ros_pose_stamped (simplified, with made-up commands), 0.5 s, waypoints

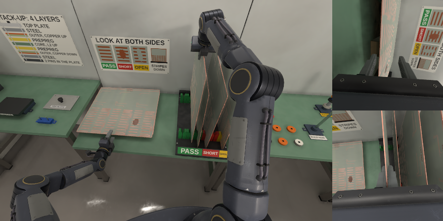R 712 -354 530, 47 -16 -87, -33 -94 0, 2. L 699 176 68, 93 -31 -21, 20 -6 98, 51. Base. Head -14 47. Camera 52 -20 924, 66 -16 -73, -24 -97 0
right_pose: {position: {x: 0.7119, y: -0.3545, z: 0.5297}, orientation: {x: 0.953, y: -0.161, z: 0.253, w: 0.042}}
right_gripper: {position: 0.0015}
left_pose: {position: {x: 0.6989, y: 0.1758, z: 0.0682}, orientation: {x: 0.629, y: 0.455, z: 0.368, w: 0.511}}
left_gripper: {position: 0.0514}
base: {forward: 0.0000, left: 0.0000, turn_left: 0.000}
head: {pan: -0.242, tilt: 0.819}

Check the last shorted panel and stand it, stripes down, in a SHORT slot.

right_pose: {position: {x: 0.7349, y: -0.3630, z: 0.4873}, orientation: {x: 0.951, y: -0.160, z: 0.259, w: 0.046}}
right_gripper: {position: 0.0005}
left_pose: {position: {x: 0.7264, y: 0.1687, z: 0.0625}, orientation: {x: 0.632, y: 0.451, z: 0.365, w: 0.513}}
left_gripper: {position: 0.0114}
head: {pan: -0.241, tilt: 0.818}
